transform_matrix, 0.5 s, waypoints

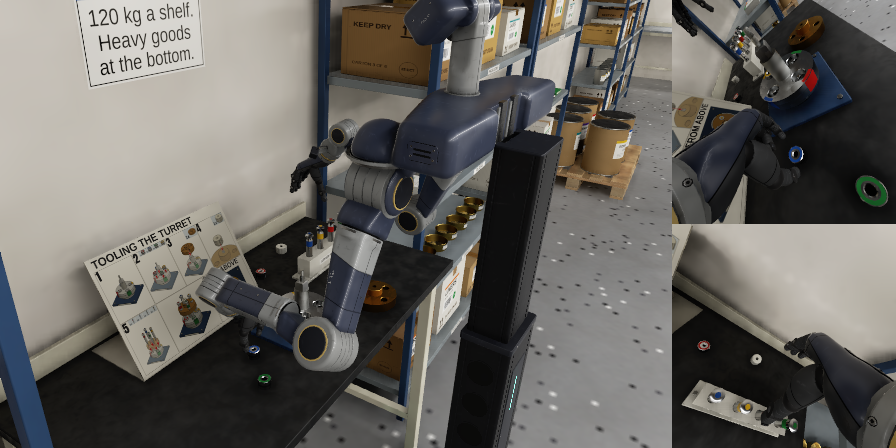R 567 -204 237, 0 0 -100, 100 0 0, 96, tips 15 -12 123, 21 106 124, 4 106 125, -13 107 122, -28 104 102. L 386 246 52, 0 0 -100, -26 97 0, 32, tips 15 -14 124, 15 -79 125, 6 -43 74, -10 -40 66, -21 -39 60. Base. Camera -391 1029 892, 51 -74 -44, -81 -58 2
right matrix: 0.000 1.000 -0.002 0.567 1.000 0.000 0.000 -0.204 0.000 -0.002 -1.000 0.237; gripper: 0.096; thumb: 0.015 -0.012 0.123; index: 0.021 0.106 0.124; middle: 0.004 0.106 0.125; ring: -0.013 0.107 0.122; little: -0.028 0.104 0.102
left matrix: -0.966 -0.258 -0.003 0.386 -0.258 0.966 0.004 0.246 0.002 0.004 -1.000 0.052; gripper: 0.032; thumb: 0.015 -0.014 0.124; index: 0.015 -0.079 0.125; middle: 0.006 -0.043 0.074; ring: -0.010 -0.040 0.066; little: -0.021 -0.039 0.060
base: 0.000 0.000 0.000

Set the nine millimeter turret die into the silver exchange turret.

right matrix: 0.000 1.000 -0.001 0.568 1.000 0.000 0.001 -0.204 0.001 -0.001 -1.000 0.237
left matrix: -0.966 -0.258 -0.001 0.385 -0.258 0.966 -0.005 0.244 0.002 -0.005 -1.000 0.025; gripper: 0.020; thumb: 0.015 -0.023 0.124; index: 0.015 -0.069 0.125; little: -0.021 -0.039 0.059
